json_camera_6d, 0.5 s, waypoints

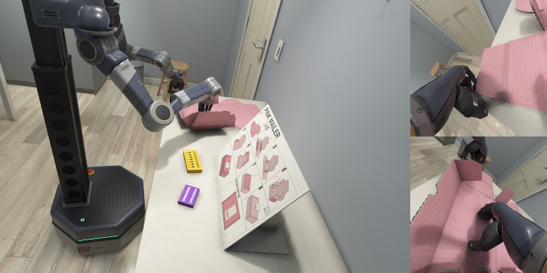R -21 -104 1286, -14 82 56, -4 -57 82, 70, tips 15 6 124, 21 93 125, 5 89 124, -12 94 122, -27 94 108. L -170 -255 1494, -16 82 55, -60 36 -72, 29, tips 16 -17 107, 16 -78 108, 6 -43 74, -10 -40 66, -22 -39 60. Base. Camera 660, 15 -81 -56
{"right": {"position": [-0.021, -0.104, 1.286], "rotation": [-0.989, -0.093, -0.113, -0.040, -0.568, 0.822], "gripper": 0.070, "thumb": [0.015, 0.006, 0.124], "index": [0.021, 0.093, 0.125], "middle": [0.005, 0.089, 0.124], "ring": [-0.012, 0.094, 0.122], "little": [-0.027, 0.094, 0.108]}, "left": {"position": [-0.170, -0.255, 1.494], "rotation": [0.785, 0.442, -0.434, -0.598, 0.358, -0.717], "gripper": 0.029, "thumb": [0.016, -0.017, 0.107], "index": [0.016, -0.078, 0.108], "middle": [0.006, -0.043, 0.074], "ring": [-0.010, -0.040, 0.066], "little": [-0.022, -0.039, 0.060]}, "base": [0.000, 0.000, 0.000]}

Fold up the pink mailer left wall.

{"right": {"position": [-0.023, -0.090, 1.291], "rotation": [-0.988, -0.101, -0.116, -0.042, -0.550, 0.834], "gripper": 0.076, "thumb": [0.015, 0.002, 0.125], "index": [0.021, 0.092, 0.125], "middle": [0.004, 0.093, 0.125], "ring": [-0.012, 0.094, 0.122], "little": [-0.028, 0.096, 0.107]}, "left": {"position": [-0.172, -0.258, 1.501], "rotation": [0.782, 0.445, -0.436, -0.601, 0.354, -0.717], "gripper": 0.028, "thumb": [0.016, -0.016, 0.107], "index": [0.016, -0.077, 0.107], "middle": [0.006, -0.044, 0.074], "ring": [-0.010, -0.040, 0.066], "little": [-0.021, -0.039, 0.060]}, "base": [0.000, 0.000, 0.000]}
